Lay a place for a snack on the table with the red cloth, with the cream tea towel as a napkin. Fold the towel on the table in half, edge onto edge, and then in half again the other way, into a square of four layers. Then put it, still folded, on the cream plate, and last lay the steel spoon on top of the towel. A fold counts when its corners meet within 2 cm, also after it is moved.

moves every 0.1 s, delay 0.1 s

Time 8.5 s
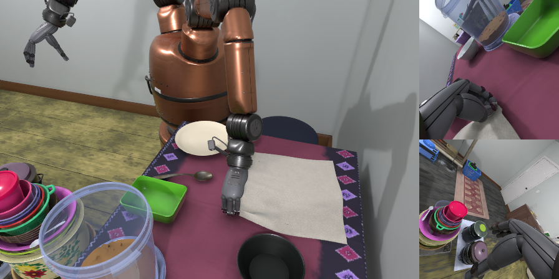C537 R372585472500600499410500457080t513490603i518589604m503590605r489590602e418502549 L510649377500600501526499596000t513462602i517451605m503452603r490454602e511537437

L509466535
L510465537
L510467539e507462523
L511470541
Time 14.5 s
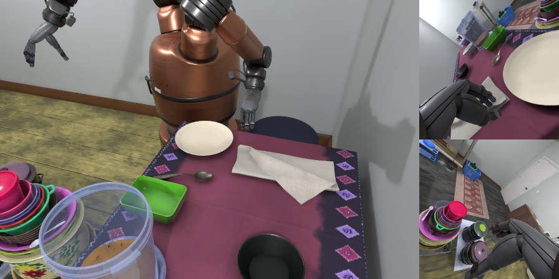C537 R372585473500600499410500457080t513490603i518589604m503590605r489590602e418502549 L527634450500600500527500596014t513474604i518447605m503447606r490447602e497539434

L508499483500504500500m500490500r500490500
L514499473500507500500
L518500464500510500500
L521499458500511500500
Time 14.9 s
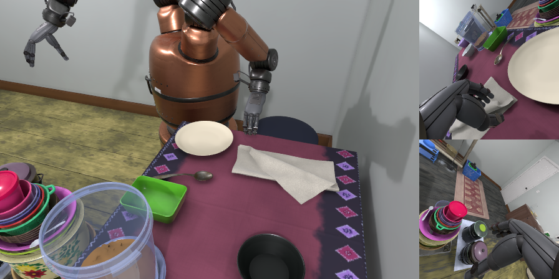C537 R372585473500600499410500457080t513490603i518589604m503590605r489590602e418502549 L530634443500600500533500594034t513484604i518437605m503437605r490437602e496537435

L523498456500511500500
L523498456499512500500
L523499455499512500500
L523499455500512500500e512517497
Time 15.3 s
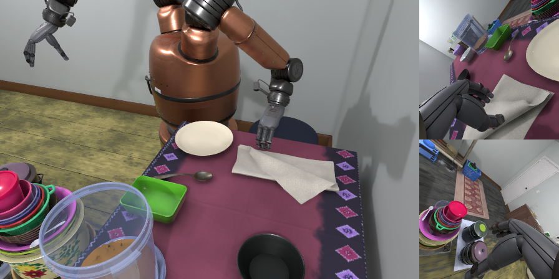C537 R372585473500600499410500457080t513490603i518589604m503590605r489590602e418502549 L540634424500600500549500587036t513485604i518436605m503436605r490436602e499539434

L523500455500511500500
L522503455499511500500
L522507456499510500500
L521514459499508499500
